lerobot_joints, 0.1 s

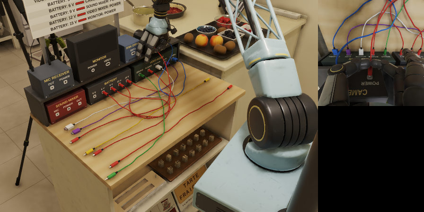R joints 45 50 21 74 -14 56 -103, 770 -432 156, 9 3 -100, 18 98 5, 0, tips 0 -12 158, 30 94 177, 0 8 160, -30 94 176. Torso joints 493. Camera -56 687 832, 48 -65 -59, -81 -59 0
{"j1.pos": 44.5, "j2.pos": 49.5, "j3.pos": 20.6, "j4.pos": 73.5, "j5.pos": -13.6, "j6.pos": 56.2, "j7.pos": -103.3, "grip.pos": 0, "thumb_x.pos": 0.0, "thumb_y.pos": -12.5, "thumb_z.pos": 158.0, "index_x.pos": 30.3, "index_y.pos": 94.2, "index_z.pos": 176.8, "middle_x.pos": 0.0, "middle_y.pos": 8.3, "middle_z.pos": 160.4, "ring_x.pos": -30.3, "ring_y.pos": 94.3, "ring_z.pos": 176.3, "t1.pos": 493.1}

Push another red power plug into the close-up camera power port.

{"j1.pos": 44.5, "j2.pos": 49.4, "j3.pos": 20.7, "j4.pos": 73.5, "j5.pos": -13.9, "j6.pos": 55.8, "j7.pos": -103.9, "grip.pos": 0, "thumb_x.pos": 0.0, "thumb_y.pos": -8.3, "thumb_z.pos": 155.7, "index_x.pos": 30.3, "index_y.pos": 94.1, "index_z.pos": 176.9, "middle_x.pos": 0.0, "middle_y.pos": 0.4, "middle_z.pos": 155.8, "ring_x.pos": -30.3, "ring_y.pos": 94.2, "ring_z.pos": 176.4, "t1.pos": 493.2}
